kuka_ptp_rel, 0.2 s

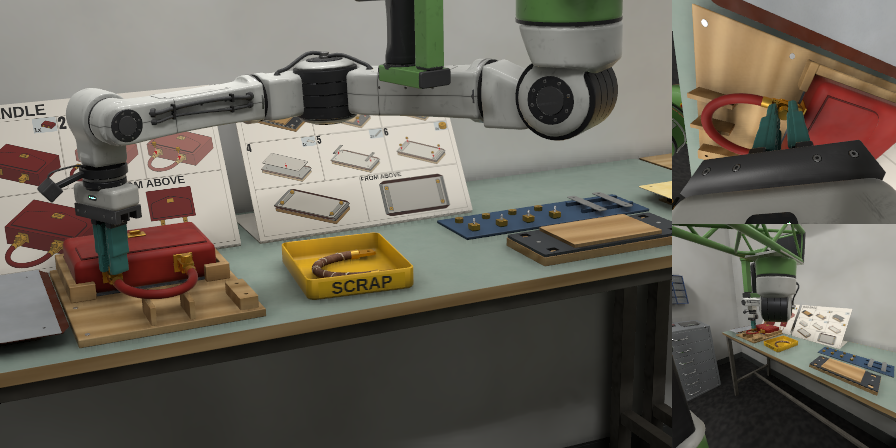R joints -24 88 -90 68 89 -89 165, 737 521 57, 0 0 -100, 95 31 0, 14. Torso joints 292. Base. Camera -758 1048 563, 82 -50 -28, -53 -85 -4

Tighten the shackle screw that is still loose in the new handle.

PTP_REL {A1 -0.05, A2 0.69, A3 -1.37, A4 -0.10, A5 1.17, A6 1.02, A7 0.37}
GRIP(29.4)
SET_torso({t1 1.4})
